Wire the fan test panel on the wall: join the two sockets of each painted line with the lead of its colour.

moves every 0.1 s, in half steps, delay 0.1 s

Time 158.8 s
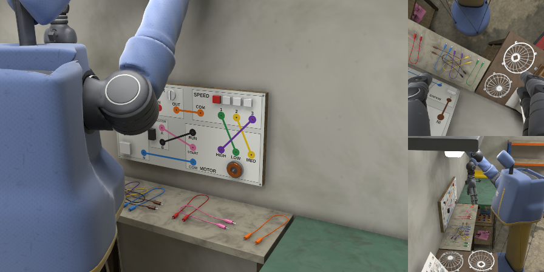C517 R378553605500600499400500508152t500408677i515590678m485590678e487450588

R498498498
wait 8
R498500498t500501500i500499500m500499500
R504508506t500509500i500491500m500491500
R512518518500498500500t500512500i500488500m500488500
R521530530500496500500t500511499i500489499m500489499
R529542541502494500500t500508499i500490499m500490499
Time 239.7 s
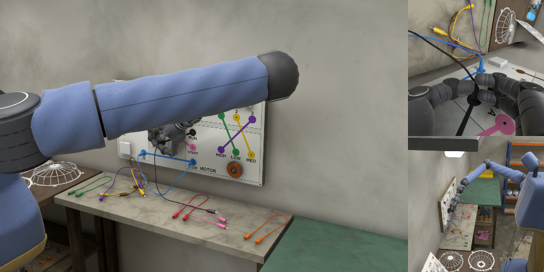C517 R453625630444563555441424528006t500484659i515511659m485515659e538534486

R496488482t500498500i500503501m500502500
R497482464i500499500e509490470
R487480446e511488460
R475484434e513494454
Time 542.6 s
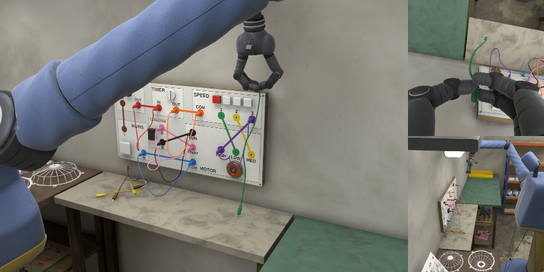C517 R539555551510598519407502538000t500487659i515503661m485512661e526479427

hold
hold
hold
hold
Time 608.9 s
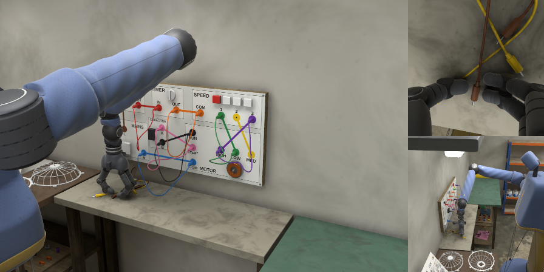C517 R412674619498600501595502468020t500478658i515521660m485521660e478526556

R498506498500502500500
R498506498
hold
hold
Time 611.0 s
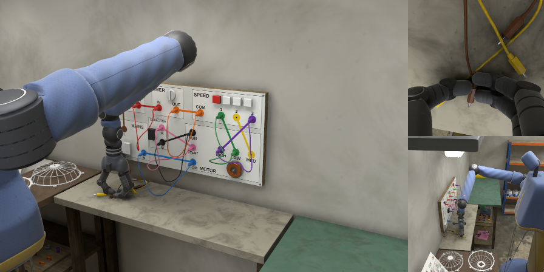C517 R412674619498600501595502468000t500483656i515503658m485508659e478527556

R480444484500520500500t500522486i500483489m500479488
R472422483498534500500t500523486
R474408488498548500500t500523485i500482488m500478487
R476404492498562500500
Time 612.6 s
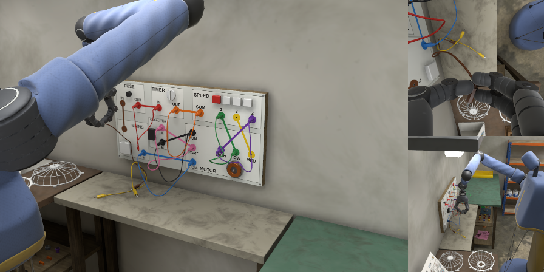C517 R402598619494600507435502424000t500485658i515502660m485507660e484494539

R498400516506570502500e461402461
R498400518508570502500e459414465
R500402520508568502500e455426471
R502402518506568500500e445428473
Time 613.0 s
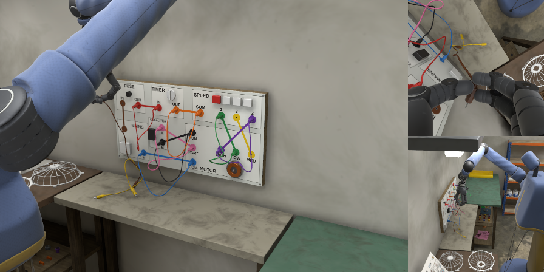C517 R402577623497599514405502469000t500485658i515503661m485507660e476473531

R500406516506566498500e436430477
R500408516506562498500e428430477
R498426514504550498500e430440481
R496446510504536498500e440454485
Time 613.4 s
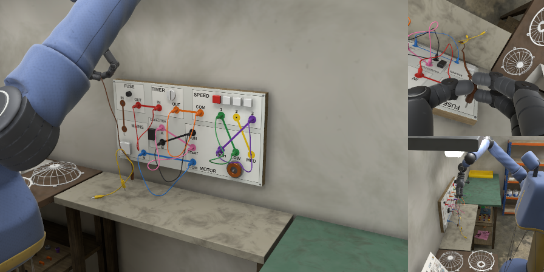C517 R404556628506598518402502520000t500485658i515503661m485507660e463457524

R498470504502520498500e462474491
hold
R498496500
hold
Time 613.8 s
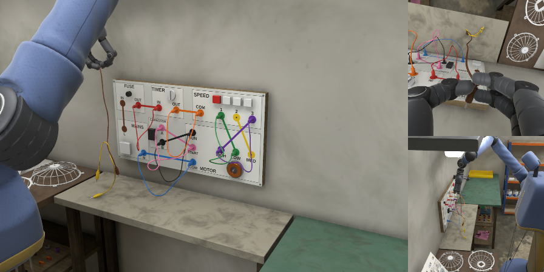C517 R404549629510598518407503538000t500485658i515503661m485507660e454450521

hold
hold
R494498496
R494498496
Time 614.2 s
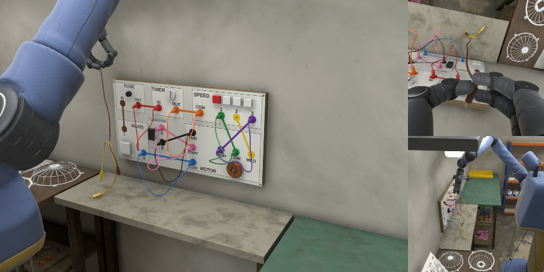C517 R404549629510598518407503537000t500485658i515503661m485507660e454450521

R494498498
hold
hold
hold
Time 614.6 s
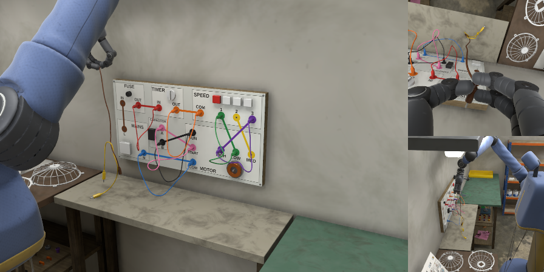C517 R403549629510598518407503537000t500485658i515503661m485507660e454450521

hold
hold
hold
hold
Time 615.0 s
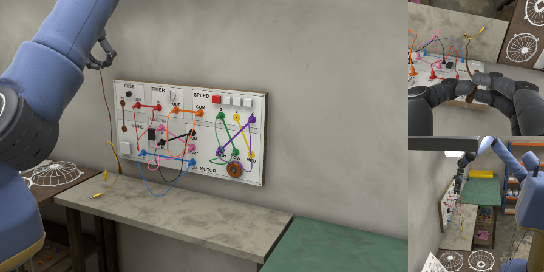C517 R403549629510598518407503537000t500485658i515503661m485507660e454450521

hold
hold
hold
hold
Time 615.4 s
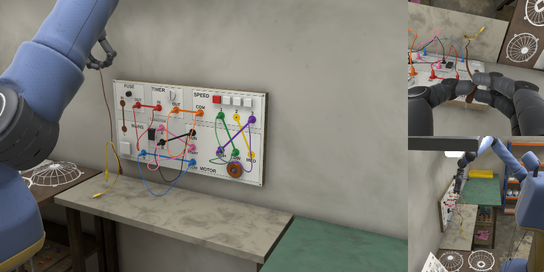C517 R403549629510598518407503537000t500485658i515503661m485507660e454450521

hold
hold
hold
hold
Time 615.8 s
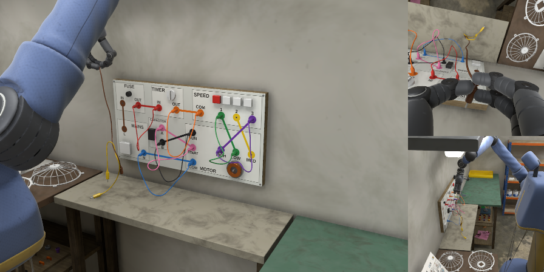C517 R403549629510598518407503537000t500485658i515503661m485507660e454450521

hold
hold
hold
hold
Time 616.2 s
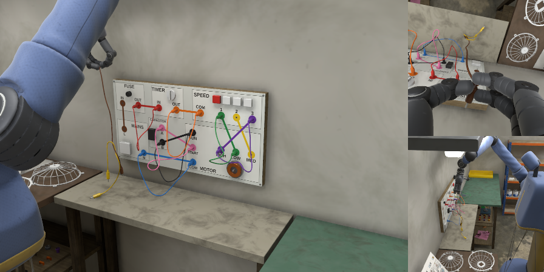C517 R403549629510598518407503537000t500485658i515503661m485507660e454450521

hold
hold
hold
R494482502506500496500
R490466508512500492500
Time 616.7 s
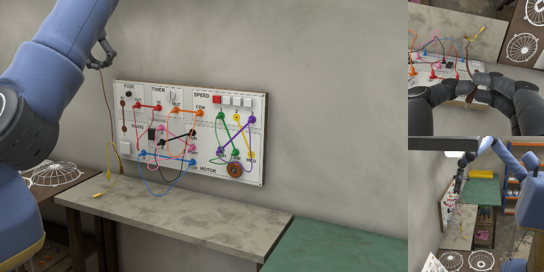C517 R403548629511597520407503537000t500485658i515503661m485507660e454449520

R486456508516498490500
R484454510518498490500
R486450512520500488500e478474480
R488452512520500488500e474474480
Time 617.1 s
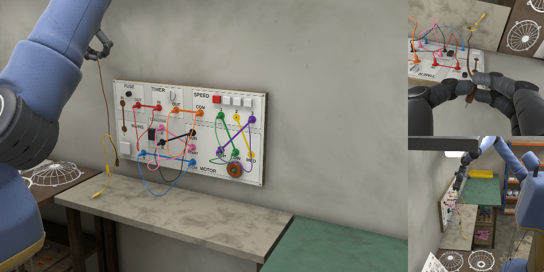C517 R401539632517593532407504538000t500485658i515503661m485507660e451445517

R488452512520500488500e476478480
R488454510520500488500e478480482
R486456510518498490500e480482484
R488464508514498492500
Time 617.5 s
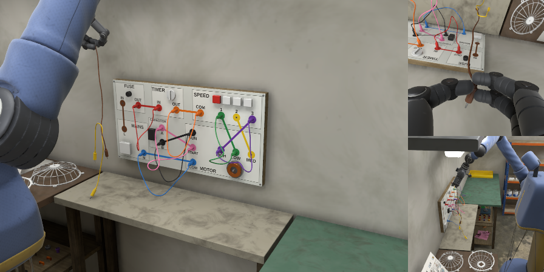C517 R400529635525585545408506539000t500485658i515503661m485507660e445439512

R492478504508500494500
hold
hold
hold
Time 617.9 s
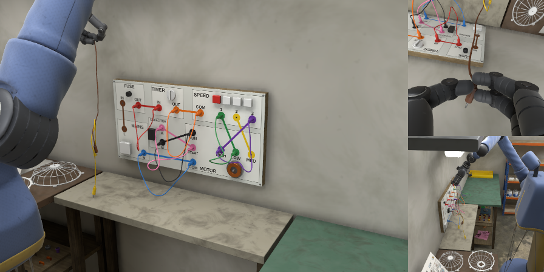C517 R399526636528582550408507539000t500485658i515503661m485507660e443437510

hold
hold
hold
hold
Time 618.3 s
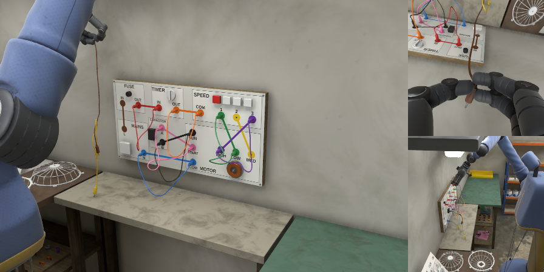C517 R399526636528582550408507539000t500485658i515503661m485507660e443437510

hold
hold
hold
hold
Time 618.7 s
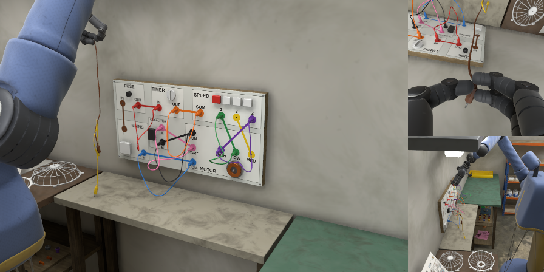C517 R399526636528582550408507539000t500485658i515503661m485507660e443437510

hold
hold
hold
hold
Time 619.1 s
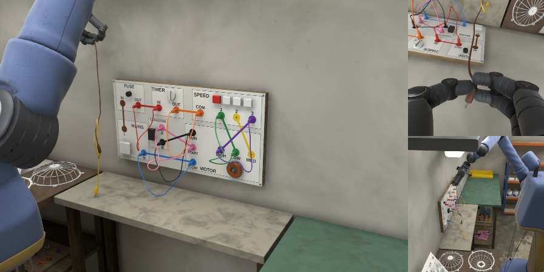C517 R399526636528582550408507539000t500485658i515503661m485507660e443437510

hold
hold
hold
hold
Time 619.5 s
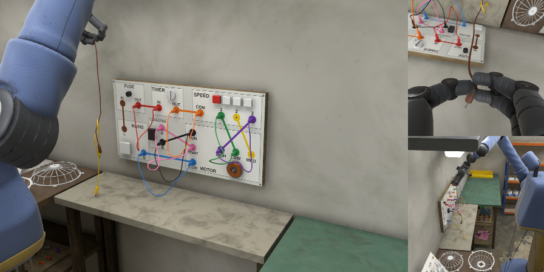C517 R399526636528582550408507539000t500485658i515503661m485507660e443437510

hold
hold
hold
hold
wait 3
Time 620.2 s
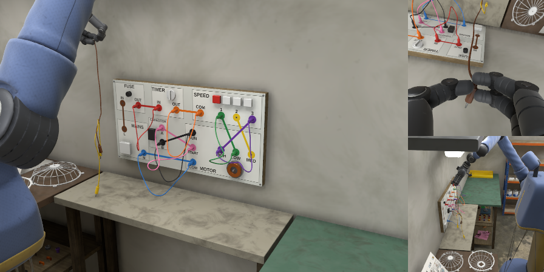C517 R399526636528582550408507539000t500485658i515503661m485507660e443437510

R496486498506498496500
R496474498516498490500
R494462498524500486500
R494452498530500483500
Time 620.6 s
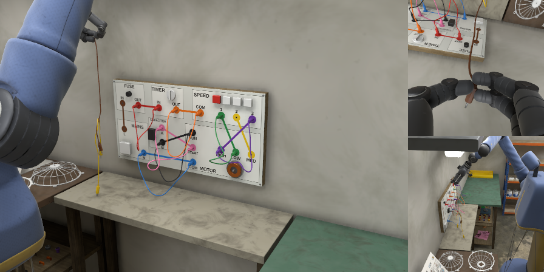C517 R399522636531576557409508540000t500485658i515503661m485507660e442436508

R494448498532498481500e471474469
R496450498530498481500e469476471
R496460500526500485500e474484482
R498472500518500490500e482492490
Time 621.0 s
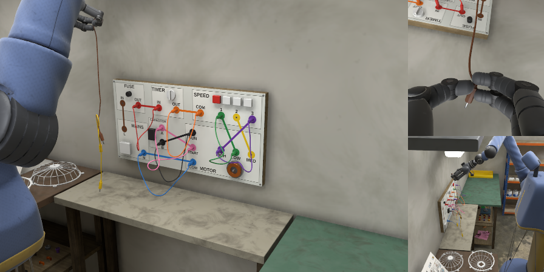C517 R399511636540556573410510542000t500485658i515503661m485507660e436430500

R498484500508498494500
hold
R496498498500500498500
hold
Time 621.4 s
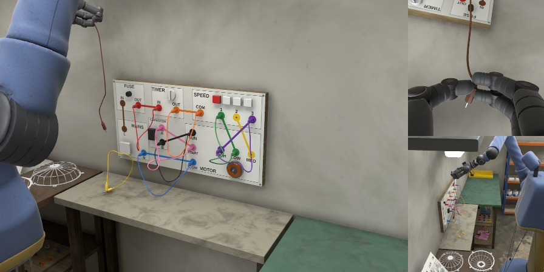C517 R399508637541550576410510542000t500485658i515503661m485507660e434428498

hold
hold
hold
hold
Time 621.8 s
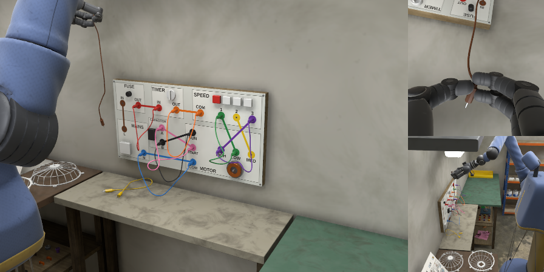C517 R399508637542550576410511542000t500485658i515503661m485507660e433428498

hold
hold
hold
hold
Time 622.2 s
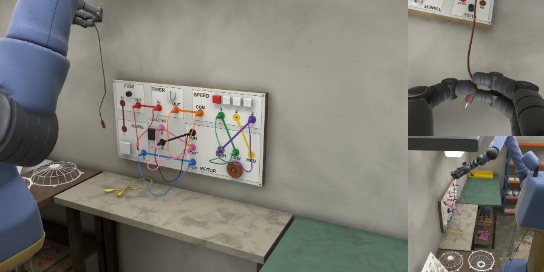C517 R399508637542550576410511542000t500485658i515503661m485507660e433428498

hold
hold
hold
hold
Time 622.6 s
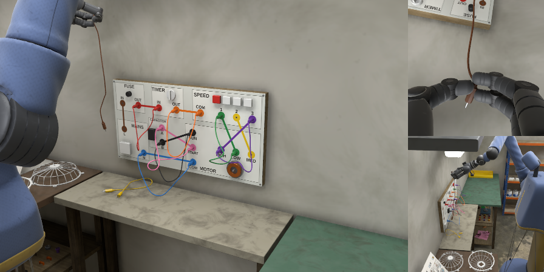C517 R399508637542550576410511542000t500485658i515503661m485507660e433428498

hold
hold
hold
hold
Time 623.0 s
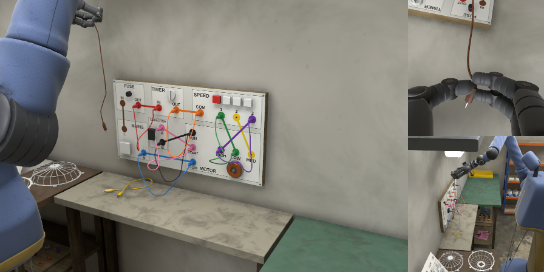C517 R399508637542550576410511542000t500485658i515503661m485507660e433428498

hold
hold
hold
hold
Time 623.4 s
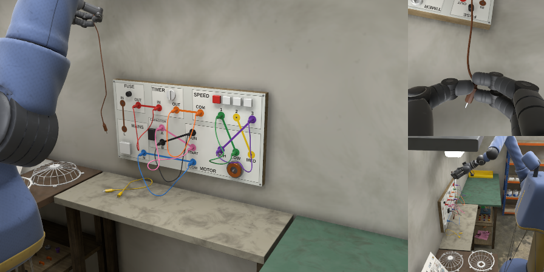C517 R399508637542550576410511542000t500485658i515503661m485507660e433428498

hold
hold
hold
hold
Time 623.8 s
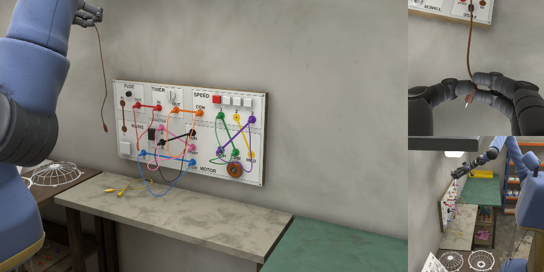C517 R399508637542550576410511542000t500485658i515503661m485507660e433428498

hold
hold
hold
hold
